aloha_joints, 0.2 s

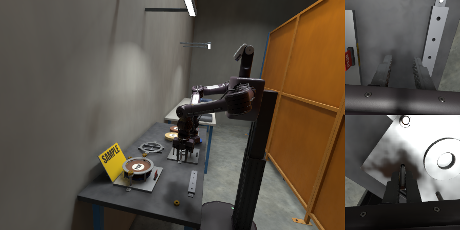R joints 81 -10 -113 82 -68 -6 138, 347 113 67, 0 0 -100, 71 -70 0, 9. L joints 95 79 -115 113 -71 -7 33, 379 372 132, 0 0 -100, -100 0 0, 34. Torso joints 864. Base. Camera 276 1264 624, 19 -95 -25, -98 -21 7
[1.652, 1.371, -2.003, 1.966, -1.235, -0.117, 0.574, 0.31, 1.410, -0.175, -1.967, 1.437, -1.180, -0.113, 2.404, 0.08, 0.864, 0.000, 0.000, 0.000]

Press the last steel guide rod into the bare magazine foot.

[1.652, 1.371, -2.003, 1.966, -1.234, -0.117, 0.573, 0.31, 1.402, -0.178, -1.972, 1.429, -1.175, -0.117, 2.399, 0.00, 0.864, 0.000, 0.000, 0.000]
